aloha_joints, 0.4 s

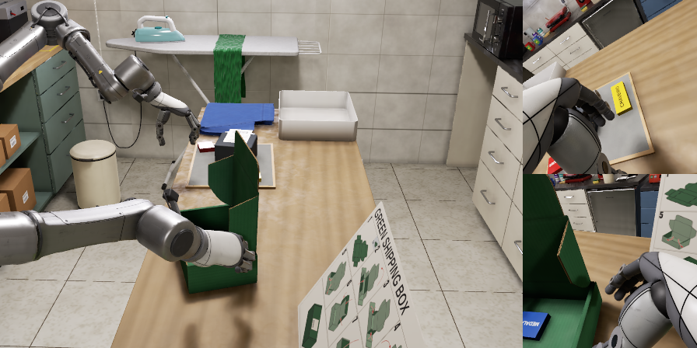R joints 81 84 -89 109 101 -24 56, 677 -298 127, -5 67 -74, 99 -5 -11, 69, tips 12 8 134, 25 93 135, 6 93 135, -11 94 132. L joints 103 78 -108 125 58 -55 85, 640 275 150, 0 0 -100, -100 -5 0, 70, tips 12 -7 134, 25 -94 135, 7 -94 135, -11 -95 132. Torso joints 664. Base. Camera 562 -1269 792, 19 88 -44, 98 -20 1
[1.797, 1.367, -1.889, 2.186, 1.019, -0.956, 1.481, 0.68, 0.012, -0.007, 0.134, 0.025, -0.094, 0.135, 0.007, -0.094, 0.135, -0.011, -0.095, 0.132, 1.408, 1.464, -1.556, 1.897, 1.771, -0.413, 0.971, 0.67, 0.012, 0.008, 0.134, 0.025, 0.093, 0.135, 0.006, 0.093, 0.135, -0.011, 0.094, 0.132, 0.664, 0.000, 0.000, 0.000]

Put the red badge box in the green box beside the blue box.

[1.754, 1.477, -1.913, 2.027, 1.117, -0.804, 1.196, 0.68, 0.012, -0.007, 0.134, 0.025, -0.094, 0.135, 0.007, -0.094, 0.135, -0.011, -0.095, 0.131, 1.407, 1.463, -1.557, 1.896, 1.770, -0.412, 0.971, 0.67, 0.012, 0.008, 0.134, 0.025, 0.093, 0.135, 0.006, 0.093, 0.135, -0.011, 0.093, 0.132, 0.665, 0.000, 0.000, 0.000]
